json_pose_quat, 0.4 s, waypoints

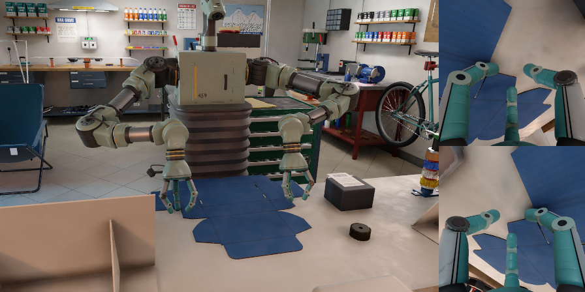R 478 -189 875, 34 1 -94, -47 86 -17, 43, tips 0 -29 146, 26 15 147, -25 14 147. L 476 210 875, 34 1 -94, 47 87 17, 42, tips 0 28 147, 26 -16 147, -24 -14 147. Base. Camera 1458 -307 1393, -92 23 -30, 24 97 2
{"right": {"position": [0.478, -0.189, 0.875], "rotation": [0.168, -0.257, 0.951, -0.042], "gripper": 0.043, "thumb": [0.000, -0.029, 0.146], "index": [0.026, 0.015, 0.147], "middle": [-0.025, 0.014, 0.147]}, "left": {"position": [0.476, 0.210, 0.875], "rotation": [0.165, 0.253, 0.952, 0.048], "gripper": 0.042, "thumb": [0.000, 0.028, 0.147], "index": [0.026, -0.016, 0.147], "middle": [-0.024, -0.014, 0.147]}, "base": [0.000, 0.000, 0.000]}

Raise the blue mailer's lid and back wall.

{"right": {"position": [0.520, -0.193, 0.899], "rotation": [0.170, -0.153, 0.971, 0.068], "middle": [-0.025, 0.015, 0.147]}, "left": {"position": [0.443, 0.162, 0.910], "rotation": [0.168, 0.374, 0.910, 0.058], "index": [0.025, -0.015, 0.147]}}
